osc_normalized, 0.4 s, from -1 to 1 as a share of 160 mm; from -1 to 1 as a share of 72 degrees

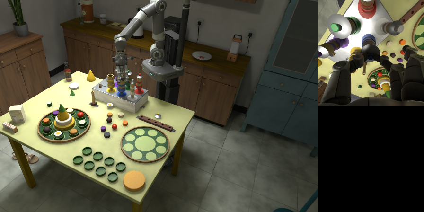R 417 28 1139, 2 6 -100, 30 95 7, 12, tips 0 -20 176, 30 95 176, 0 15 178, -30 95 176. Base. Camera 1183 1558 2133, -49 -63 -60, -82 56 8

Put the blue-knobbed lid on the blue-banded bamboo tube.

[-0.002, 0.000, -0.059, 0.000, 0.000, 0.000, 1.00, 0.000, 0.000, 0.000, 0.000, 0.000, 0.000, 0.000, 0.000, 0.000, 0.000, 0.000, 0.000, 0.000, 0.000, 0.000]
